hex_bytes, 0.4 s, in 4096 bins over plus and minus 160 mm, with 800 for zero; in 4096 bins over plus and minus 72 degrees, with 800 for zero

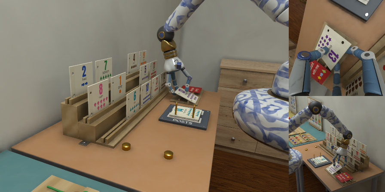R 170 258 888, 31 94 -12, -88 33 35, 48, tips 0 -33 147, 28 16 146, -28 16 146. Base. Camera 301, 1 31 95, 100 -5 0

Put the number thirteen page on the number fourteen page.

7F97A47F76FA8098007F380077080187884E80178A84E801800800800
